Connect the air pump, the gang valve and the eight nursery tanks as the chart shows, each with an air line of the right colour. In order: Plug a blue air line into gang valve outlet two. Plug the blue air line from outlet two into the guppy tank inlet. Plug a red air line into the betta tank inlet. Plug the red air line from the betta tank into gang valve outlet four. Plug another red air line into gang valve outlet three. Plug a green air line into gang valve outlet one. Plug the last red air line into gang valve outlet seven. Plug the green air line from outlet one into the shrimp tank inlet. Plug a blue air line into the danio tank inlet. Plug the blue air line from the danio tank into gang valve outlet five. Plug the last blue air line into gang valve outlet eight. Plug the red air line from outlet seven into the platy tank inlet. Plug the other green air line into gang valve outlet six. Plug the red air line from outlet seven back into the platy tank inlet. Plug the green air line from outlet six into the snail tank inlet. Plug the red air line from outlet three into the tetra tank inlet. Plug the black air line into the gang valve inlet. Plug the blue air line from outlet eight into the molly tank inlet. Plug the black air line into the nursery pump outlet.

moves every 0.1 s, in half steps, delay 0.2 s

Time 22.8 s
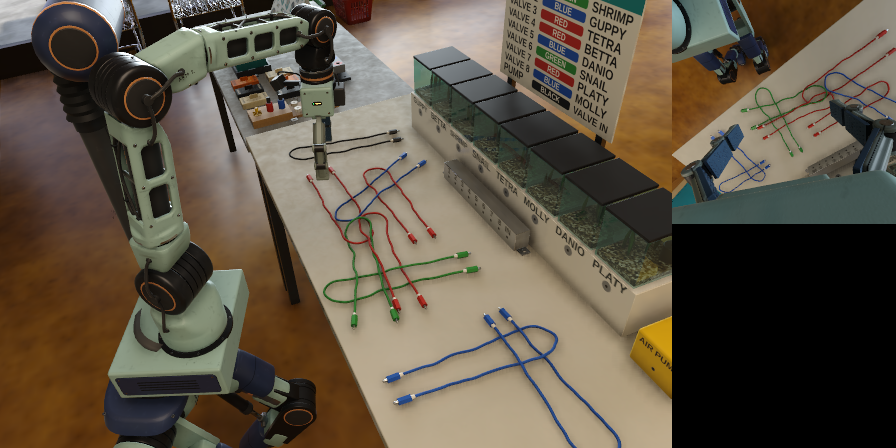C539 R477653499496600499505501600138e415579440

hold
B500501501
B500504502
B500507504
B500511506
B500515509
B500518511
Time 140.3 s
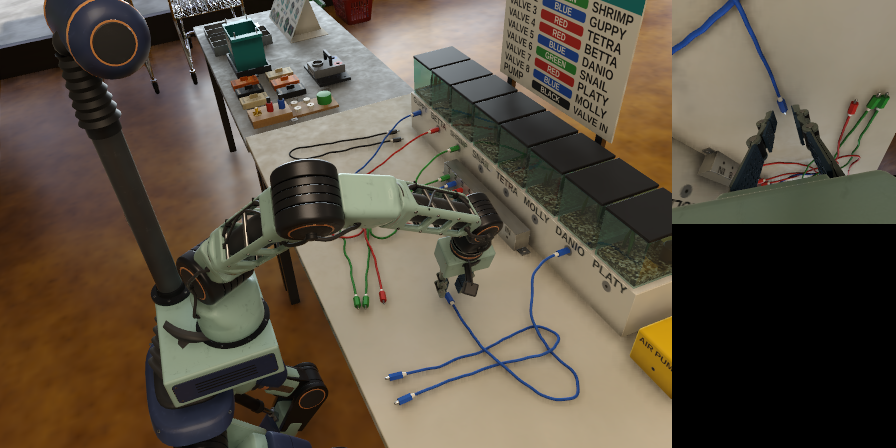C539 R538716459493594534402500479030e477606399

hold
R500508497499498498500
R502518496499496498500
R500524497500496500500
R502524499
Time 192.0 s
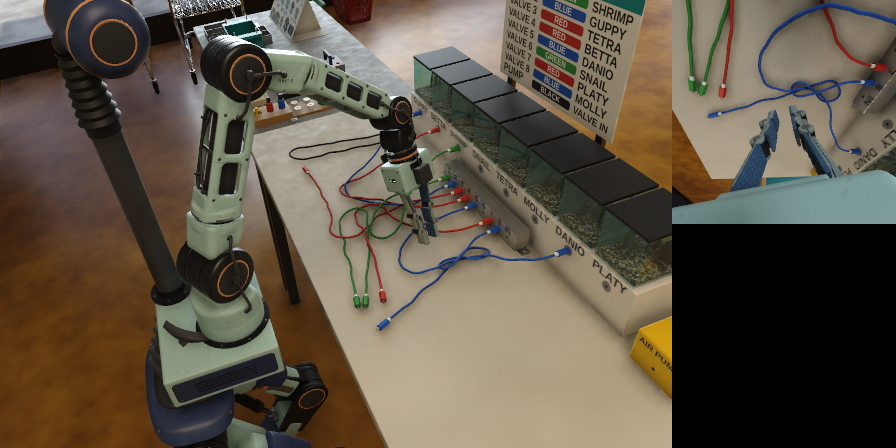C539 R527699484521594475578499563022e450585463

R415538457497564500500
R418546460497556500500
R424554463498548501500
R451548476500530503500
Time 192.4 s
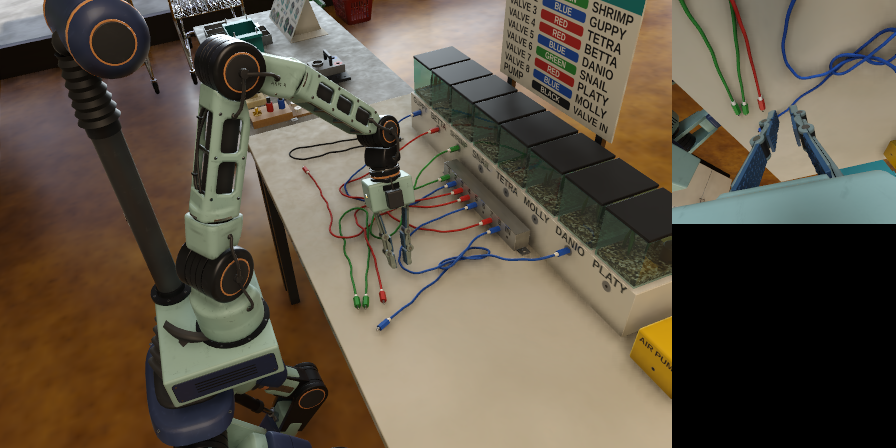C539 R510707475507594467598499520022e447584464

R479536491500514500500
R494522499
R499510498
hold
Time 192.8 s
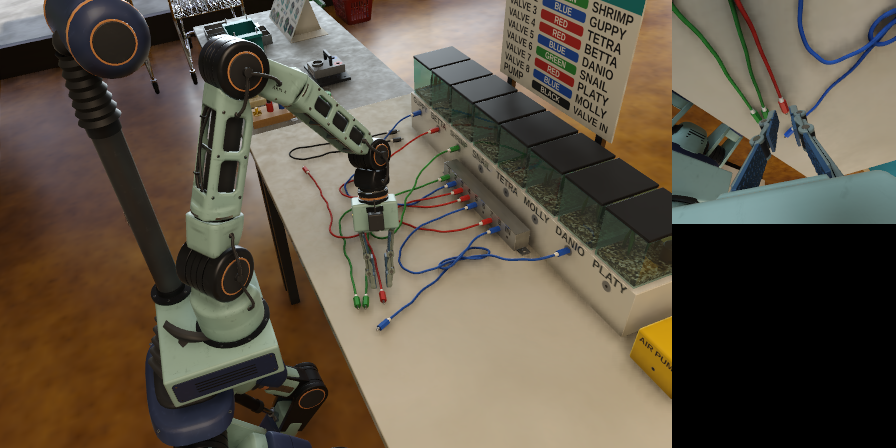C539 R501716470501594466600499500022e448585467

hold
hold
R500508500501496502500
R502516499501492502500
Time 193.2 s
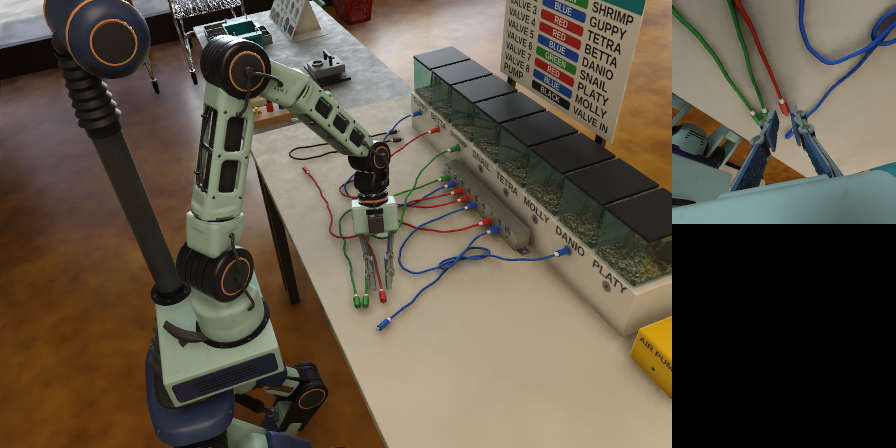C539 R501717470500594466600500500022e449586467

R502522499500492500500
R500522500
R501520502
R501516502
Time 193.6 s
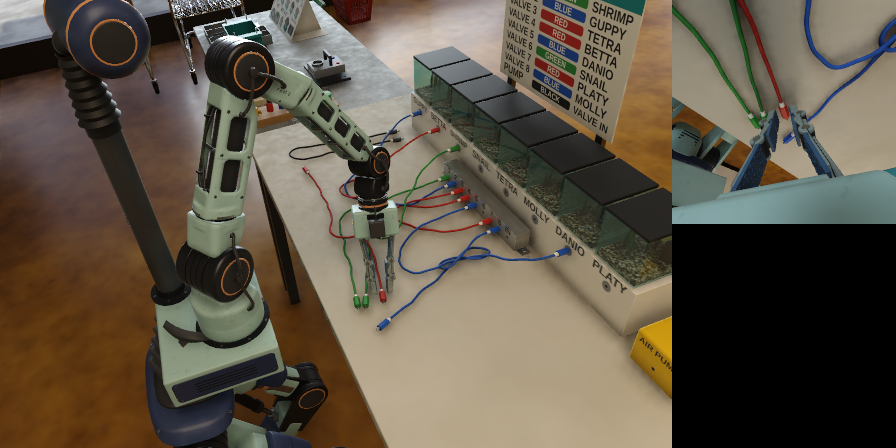C539 R501720470502594466600500505022e450586469

R501510502500500500500
R500506500
hold
R500502500500500500479
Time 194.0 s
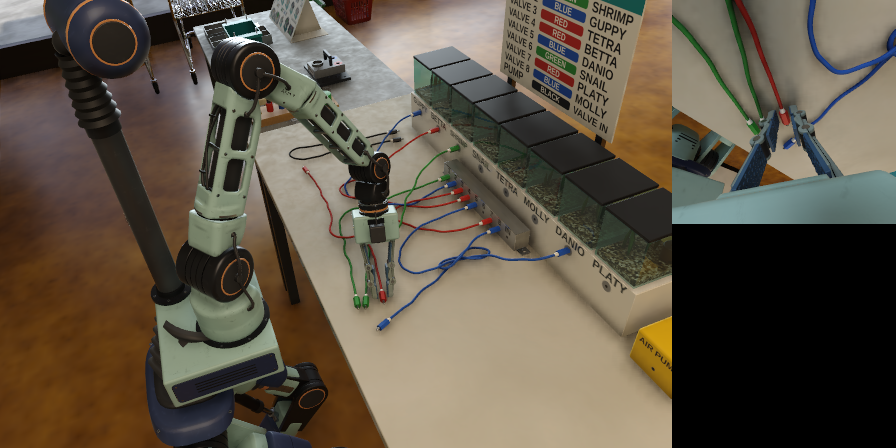C539 R501723470501594466600500505022e452588471

hold
hold
hold
hold
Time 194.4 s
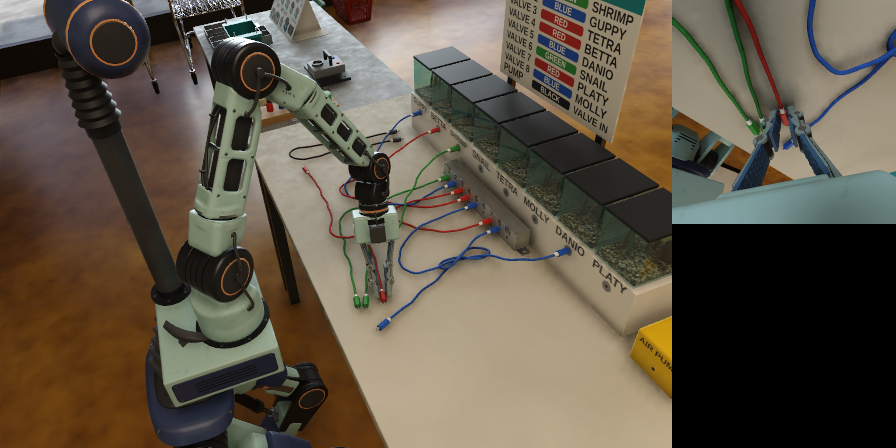C539 R502724470502594466600500505015e452588471

hold
R499500498
R499492498
R500480500
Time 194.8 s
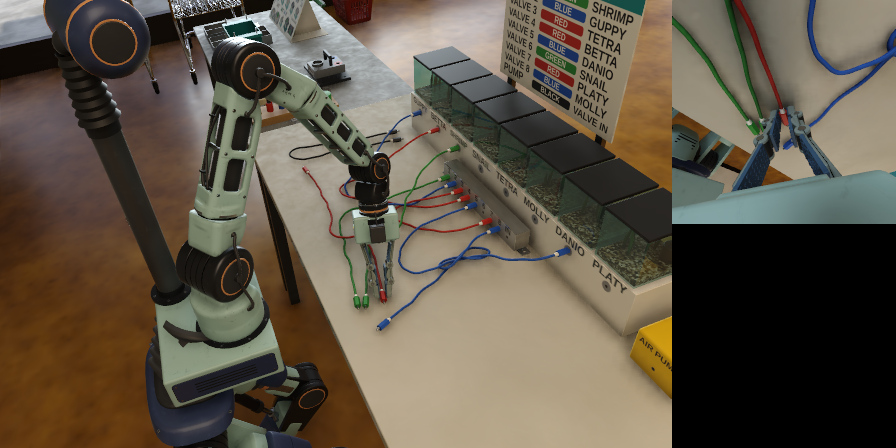C539 R501724470502594466600500505014e452588471

R501464502
R501452502
R500448500
R500446500
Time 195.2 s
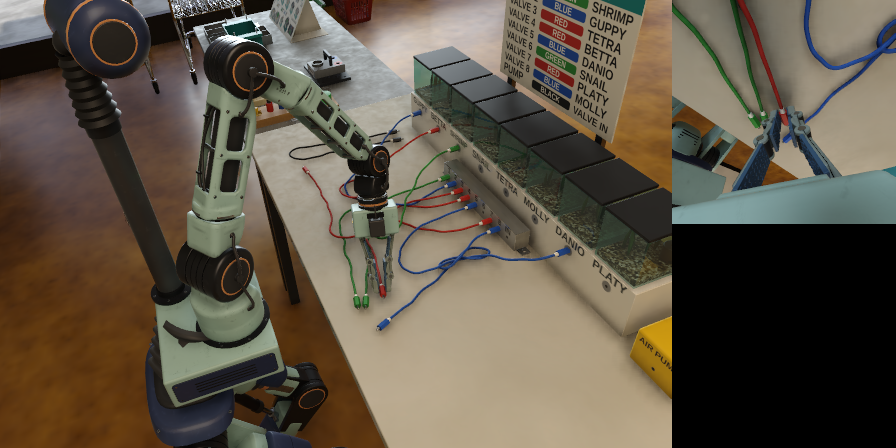C539 R501718470502594466600500505014e450586468

R500448500
R502450499
R502470499
hold
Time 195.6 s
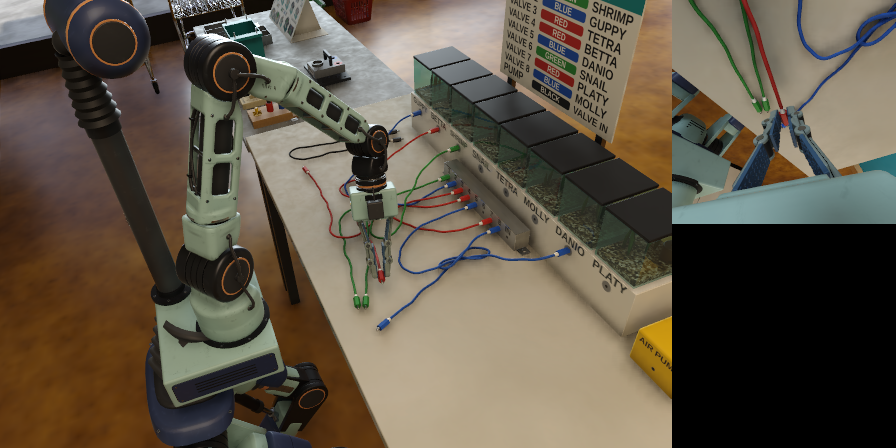C539 R501706470502594466600500505014e444583461

hold
hold
hold
R520494493500492500500
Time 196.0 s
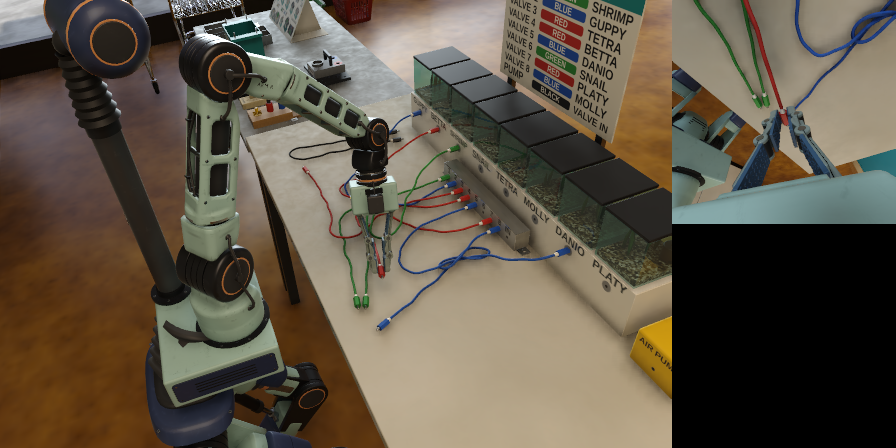C539 R501704470501594466600500505014e442582459

R544486486500484500500
R574476477500470500500
R594472470500456500500
R603476466502444499500
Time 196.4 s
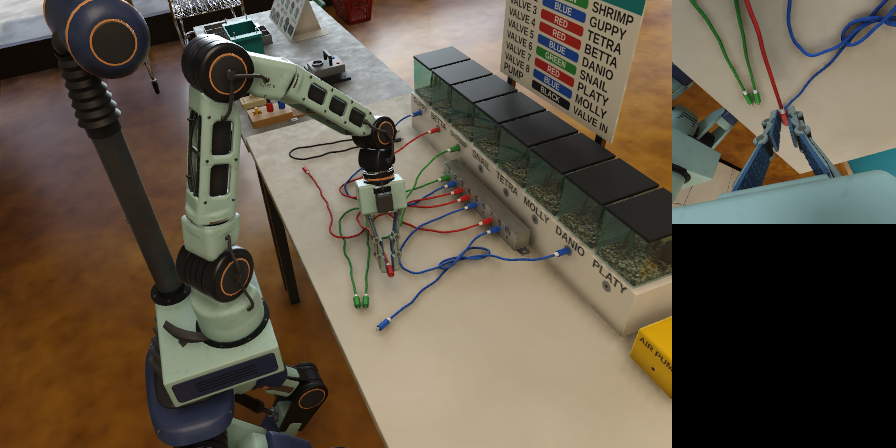C539 R508702468504594466599501513014e443582459

R602482464500440497500
R600488465500436497500
R597494468500434497500
R596496466500434497500
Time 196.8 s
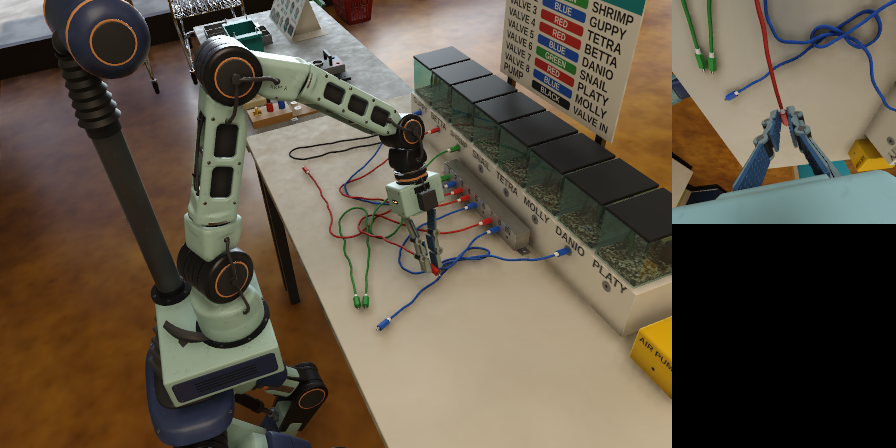C539 R530697460517594471585501552014e448582457

R594498467500434497500
R594500467500434497500
R596500466500434497500
R599502464500434497500
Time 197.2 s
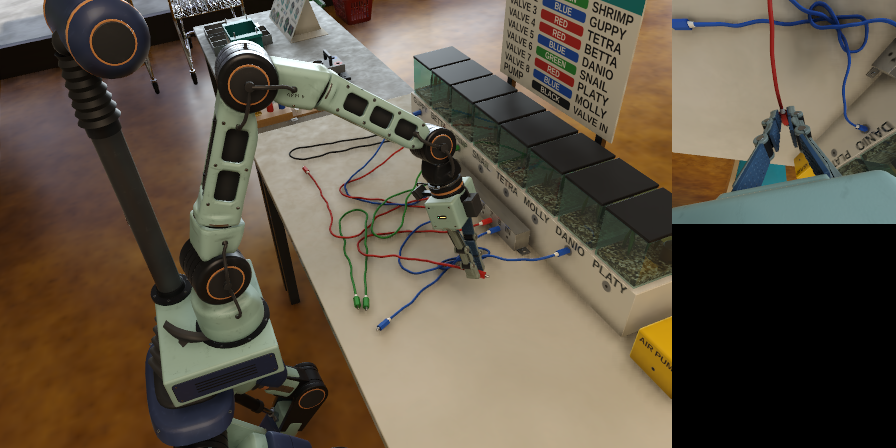C539 R550696453529594483550500587014e455584454

R602504464502436499500
R606508466502438499500
R611512470500442497500
R613522479500450497500
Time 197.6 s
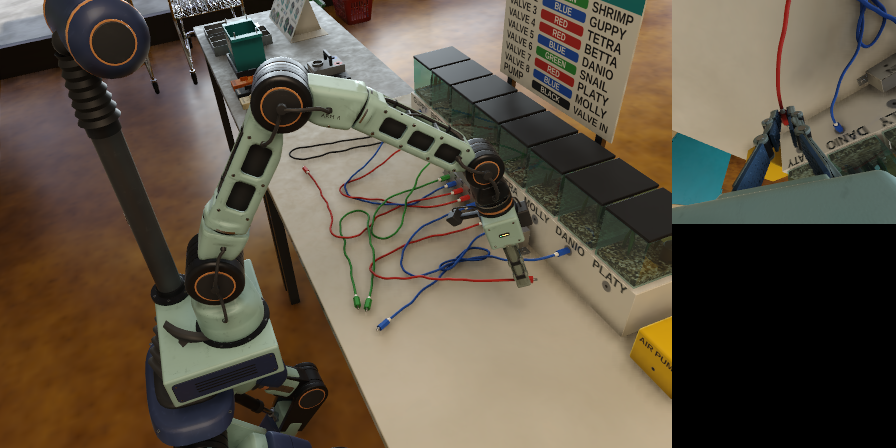C539 R572697444533594499504500600014e468589445

R606528491500460497500
R579526500500476497500
R545518507
R520508508
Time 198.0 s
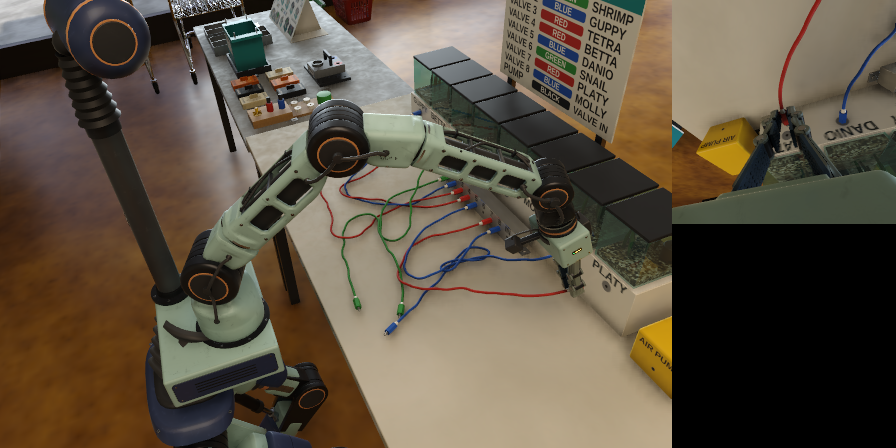C539 R595701440532594510470500596014e488604434

R508504504
R503504500
R501502502
hold
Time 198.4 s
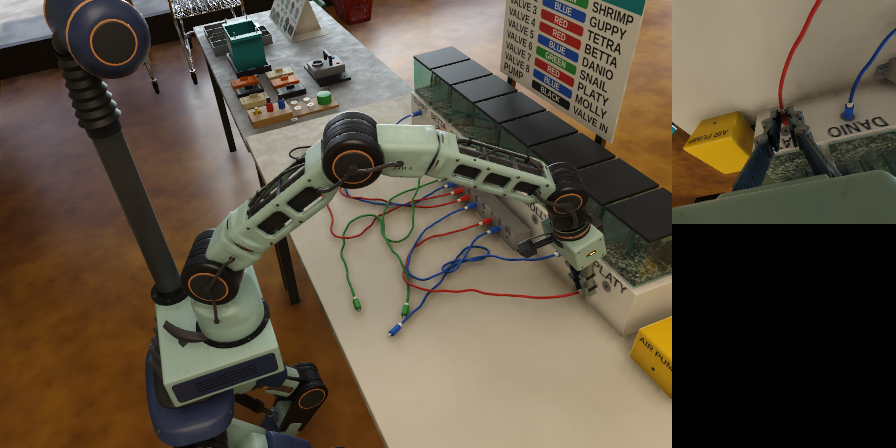C539 R599703441533594510469500595014e493609434

hold
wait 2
R504500499
R508502497501498502500
R509502496
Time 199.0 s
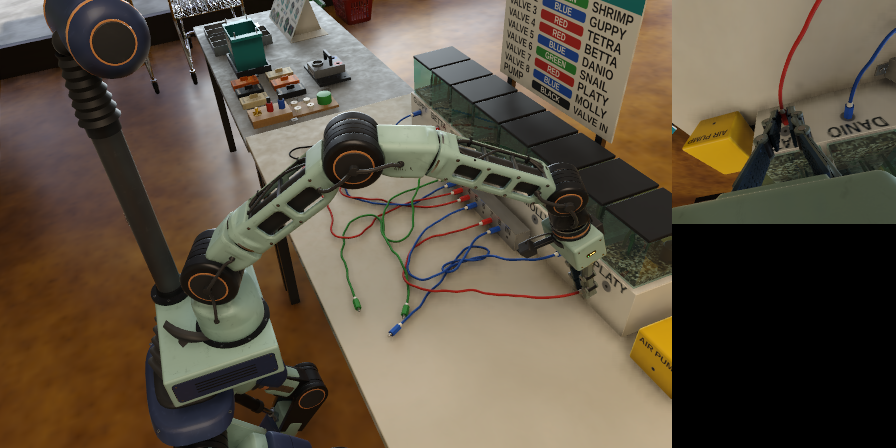C539 R599703441533594511469500595014e493609434

R512500496500498500500
R512500499
R510502500
R510500500
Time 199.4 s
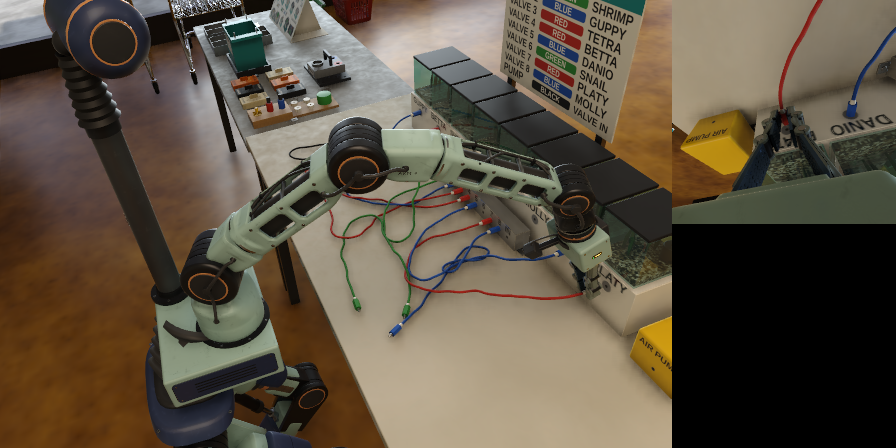C539 R601703440532594511468499595014e495612433

R511498502
R512500504
R511502505
R512500506
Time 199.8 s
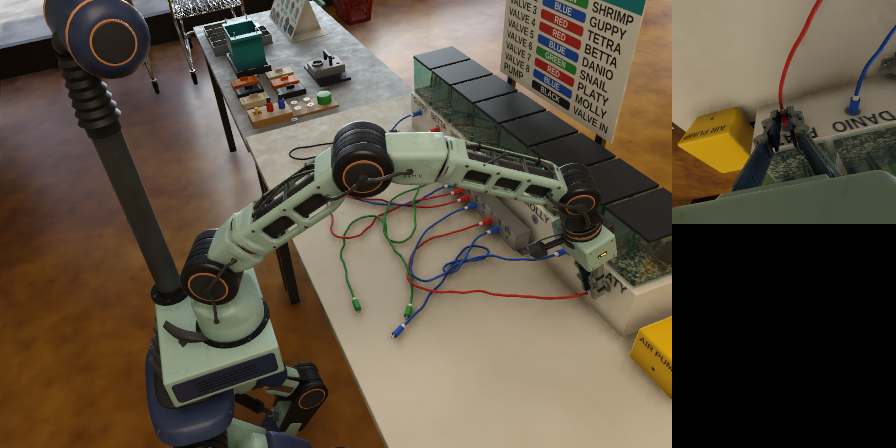C539 R603703440532594511468500595014e497614433

R515500507
R517500507
R520500508
R521500509
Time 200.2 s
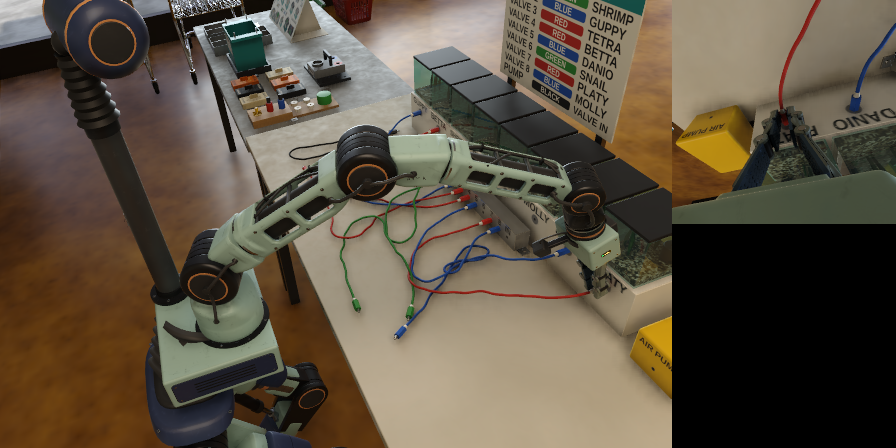C539 R605704440531595511468500595014e498616434

R524498510
R521496509
R525496511
R503504500500500500500
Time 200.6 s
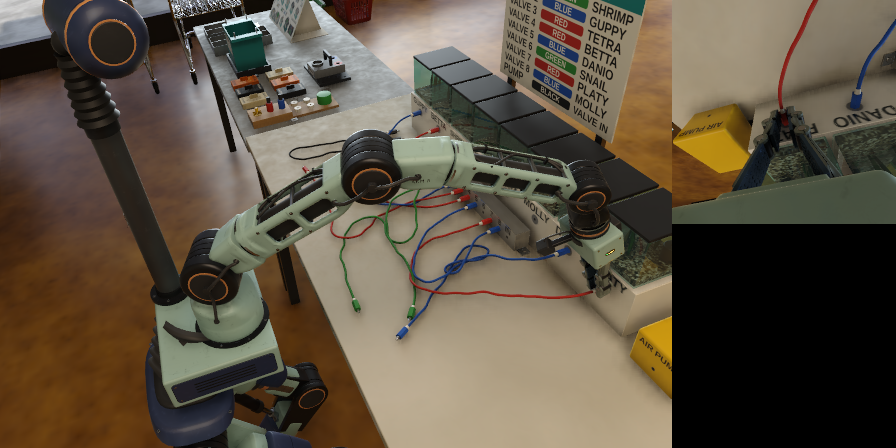C539 R606704441530595511468499595014e500618434

hold
hold
hold
hold
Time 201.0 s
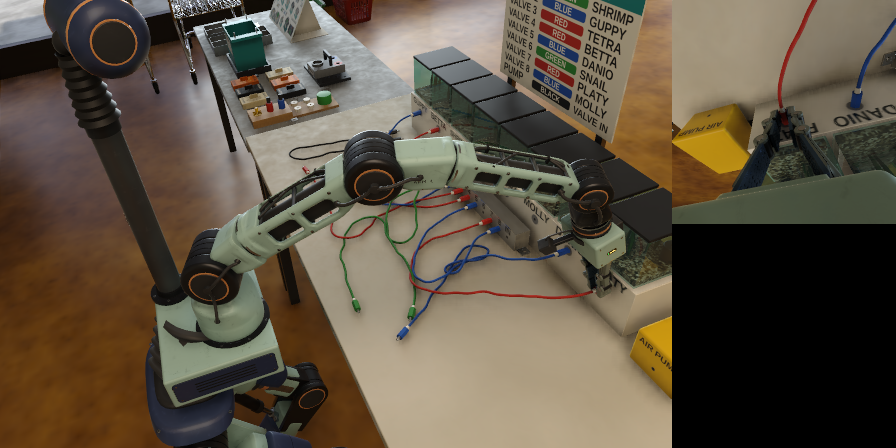C539 R606704441529595510468499595014e500619434

hold
R500502500
R500502500500500500510
R500502500500500500508
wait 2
R497496500
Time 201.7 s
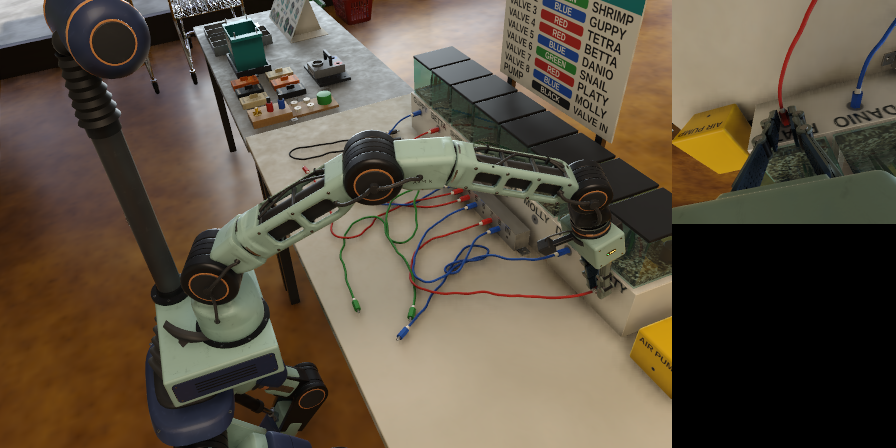C539 R606704441529595511468499595022e500619434

R488480496
R475462496500504500500
R443456499500522500500
R410464505500542500500
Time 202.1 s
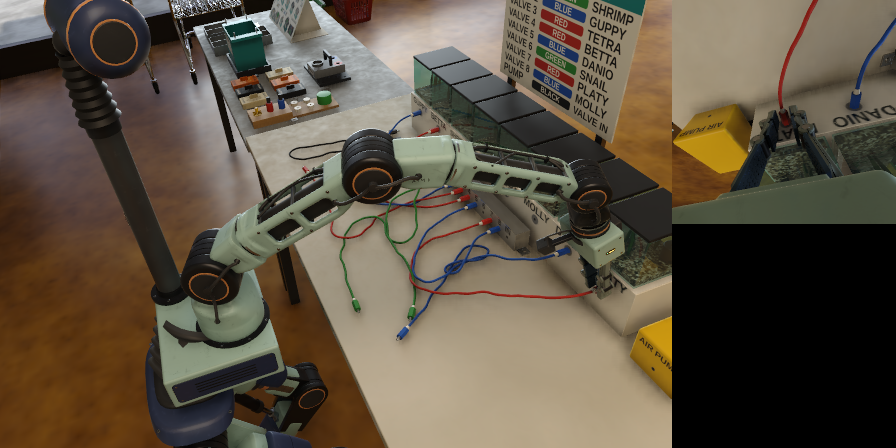C539 R605702441529595511468499595022e499617434

R393478512500556500500
R396496515498562501485
R402506518498566501500
R408504519498568501500
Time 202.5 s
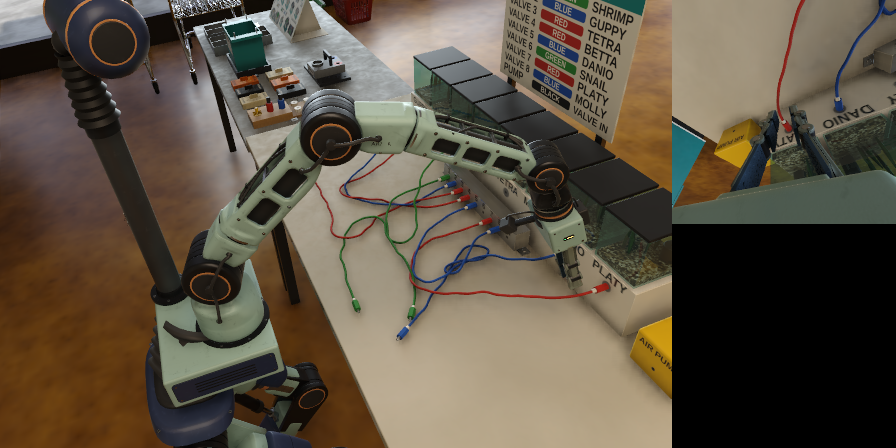C539 R588695442532595503495499600022e483599440

R414502517498568501500
R414502517498570501500
R416502516498572501500
R416504516498572501500
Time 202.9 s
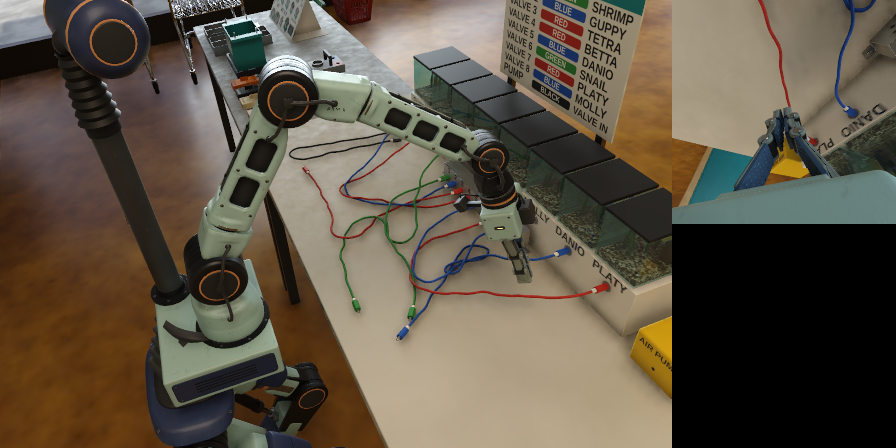C539 R568696446530594487544499590004e469590452

R418506516498570501500
R418508516500570503500
R418514516498570504500
R417522515497570502500
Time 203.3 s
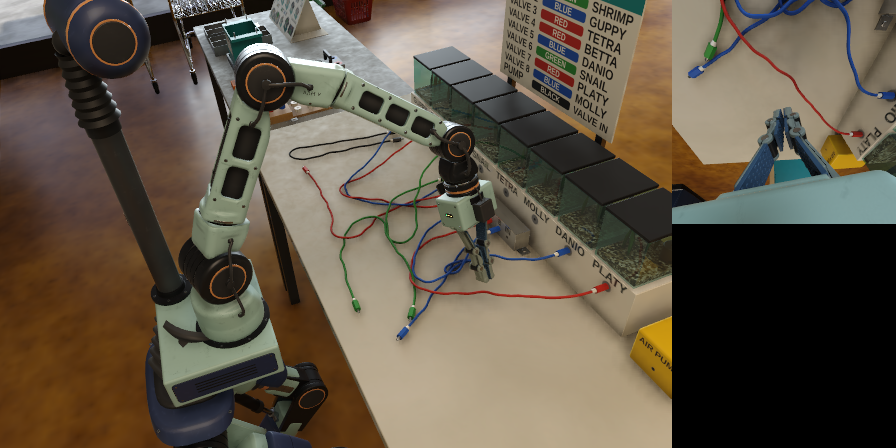C539 R550697450520594473583498555004e460588461

R414532514497568502500
R415542512498564501500
R419556514498560501500
R429566511500550503500
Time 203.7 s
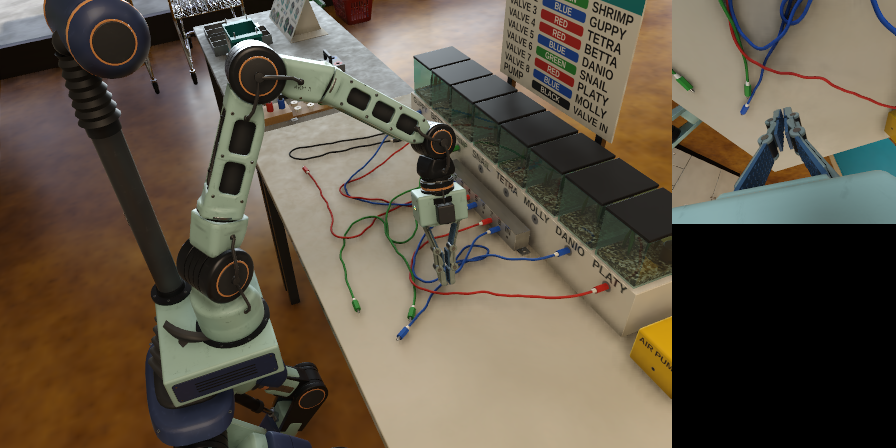C539 R531701453503594466600500507004e456588466

R456558507501532502500
R484540502
R496520501500504500500
R501508502
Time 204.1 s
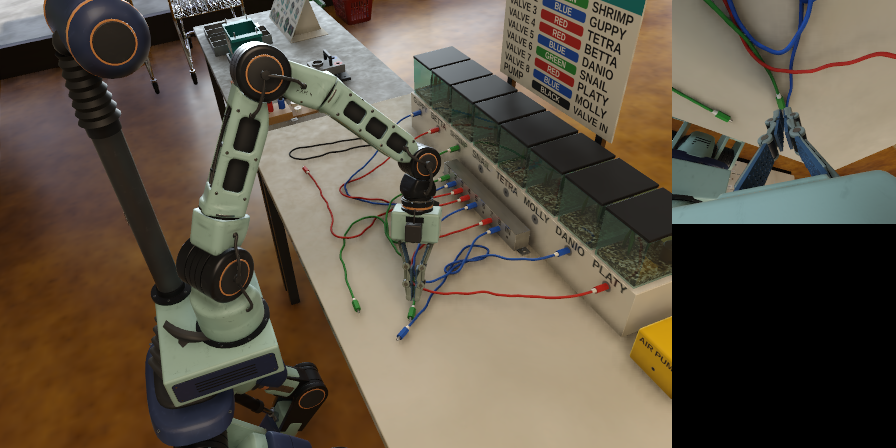C539 R517714456490594467596500471004e458591472

hold
hold
R500500500
hold
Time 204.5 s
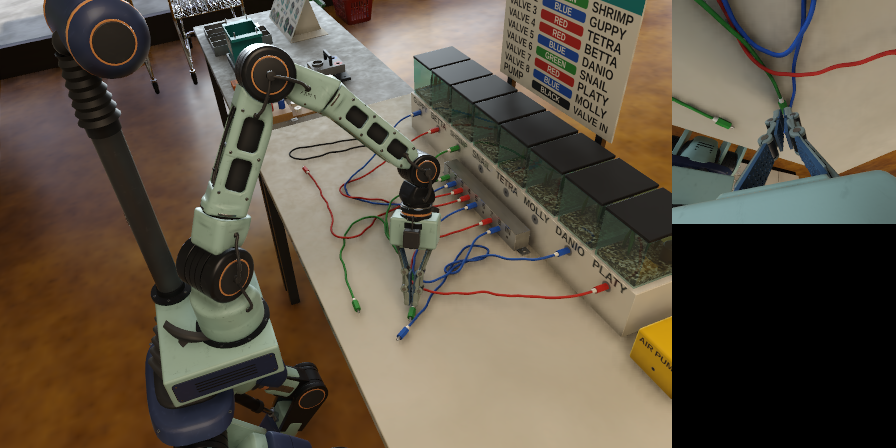C539 R517717456490594467595500469004e459592473

hold
R500502500
R500504500
R501506502
R501506502
R501508502
R500508500
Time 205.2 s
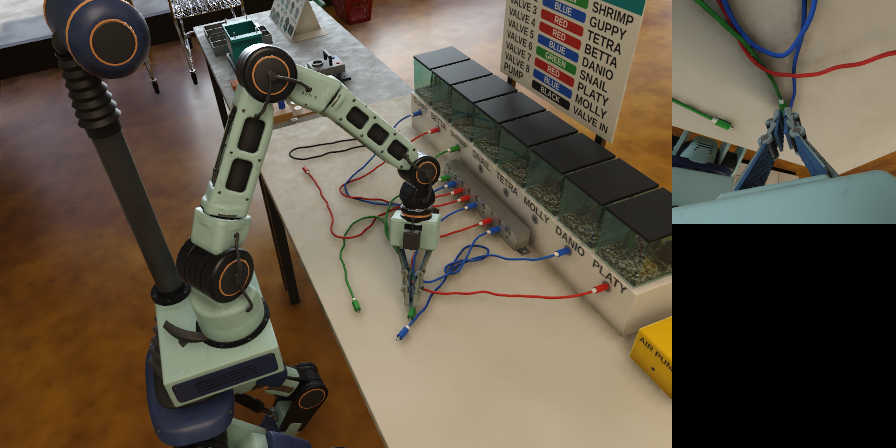C539 R517718456490594467595500470004e459592474

R500508500
R500508500
R500506500501500502518
hold
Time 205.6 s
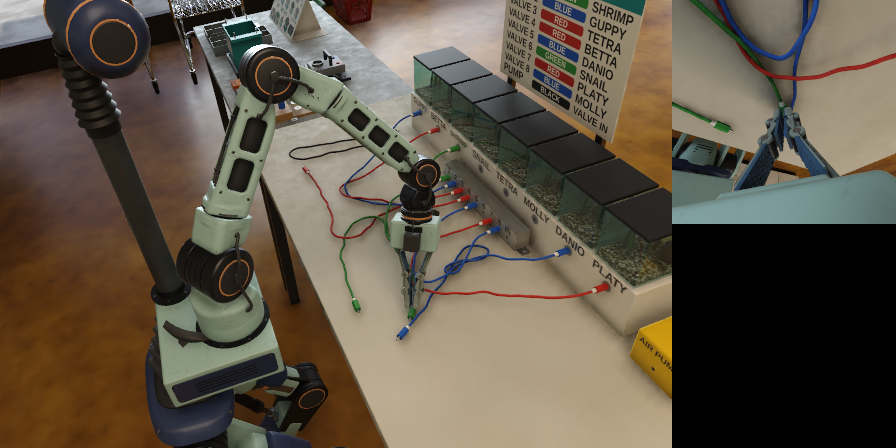C539 R517719456490594467595500470004e460593474

hold
hold
hold
hold
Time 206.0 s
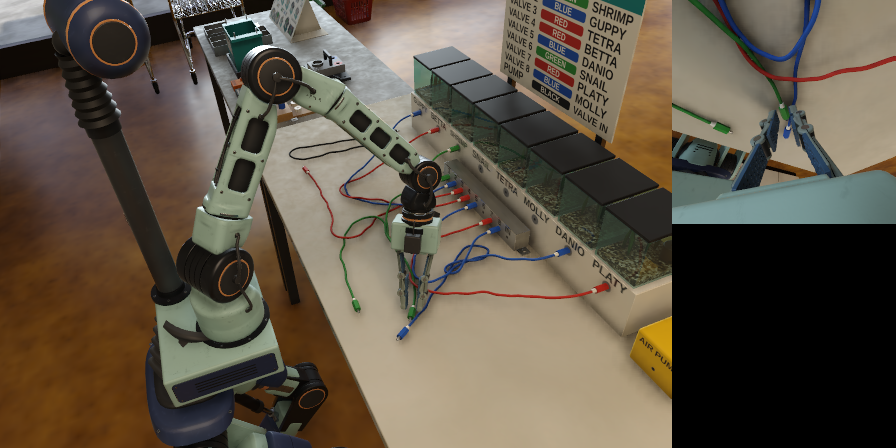C539 R517720456489594468595501470022e461593474

R500502500
R500506500
R500510500
R500512500
R500512500
R500512500
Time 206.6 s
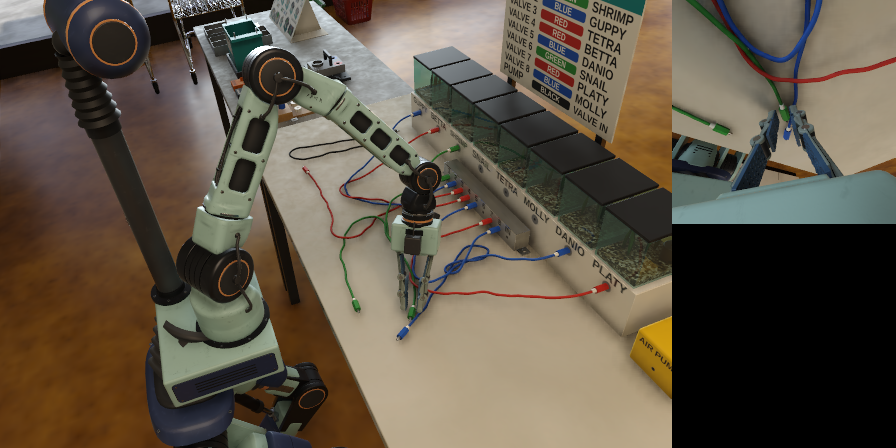C539 R517721456489594468595501470022e462594475

R502510499
R500500500
hold
hold
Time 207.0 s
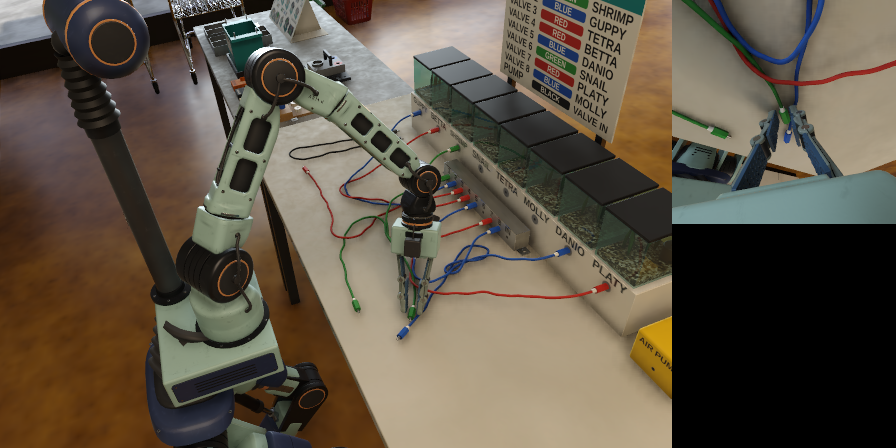C539 R517723456489594468595500470021e463595476

hold
hold
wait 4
R500498500
hold
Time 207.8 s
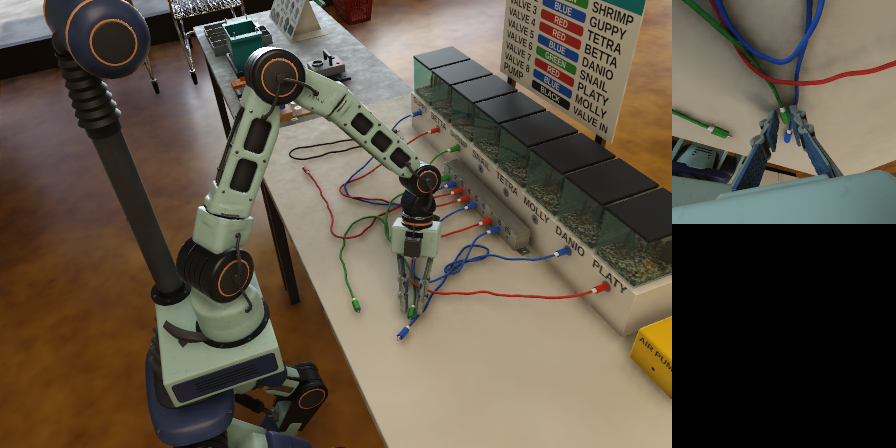C539 R517723456489594468595501470022e462595476

R496498501
R490500503
R485500506
R483500504
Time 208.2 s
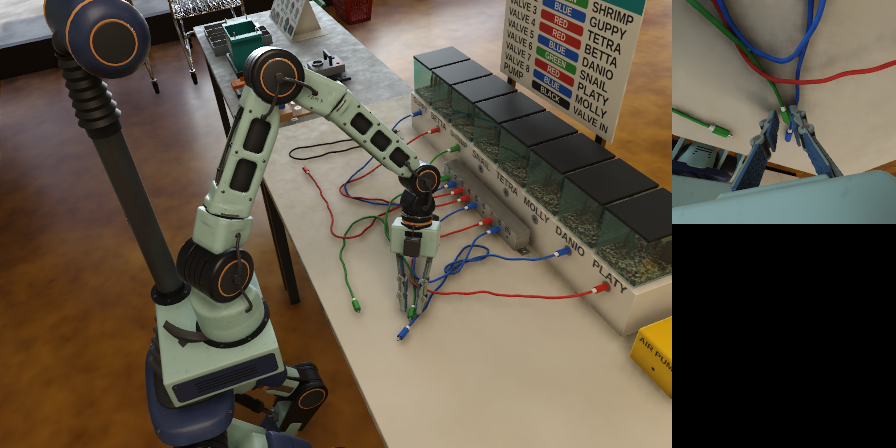C539 R516722456489594468595501470022e462594475

R486500505
R492500503
R498500501
R503500498
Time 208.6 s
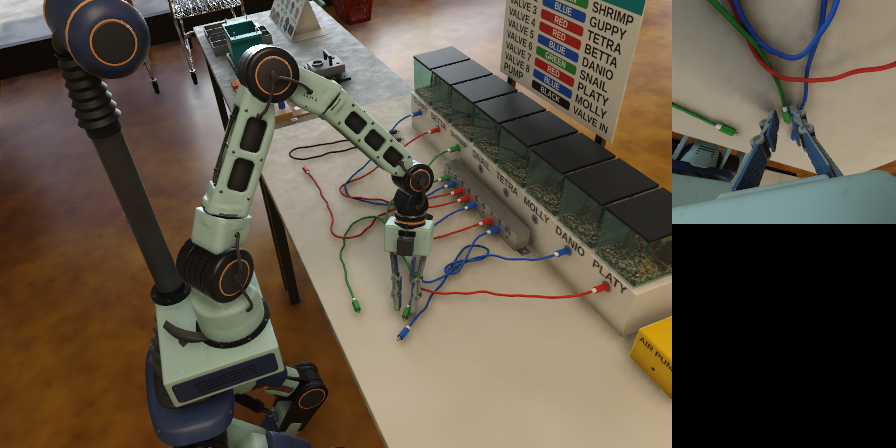C539 R513722457489594468595500470022e460593475

hold
hold
hold
hold
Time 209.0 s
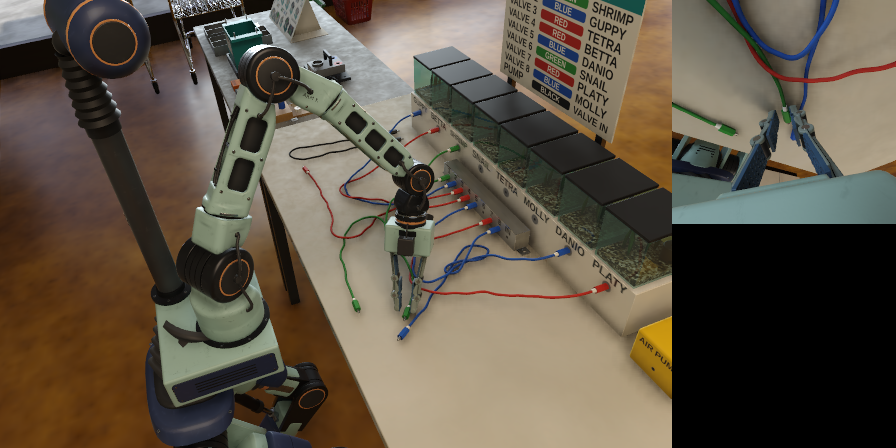C539 R514722457489594468595501470022e460593475

hold
R502500499499504498500
R506500498499512498500
R508502497499512498500
R505506497500506500500
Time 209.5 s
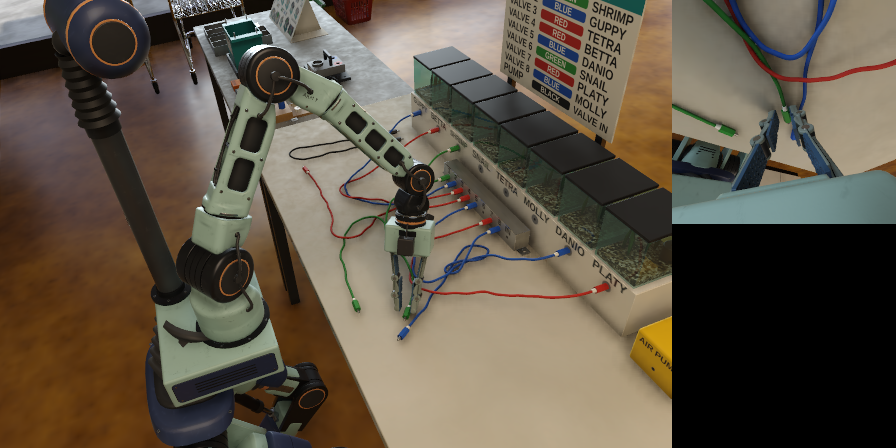C539 R514722457489594467595500467022e460593475

R500506500
R500508500
R500508500
R500508500
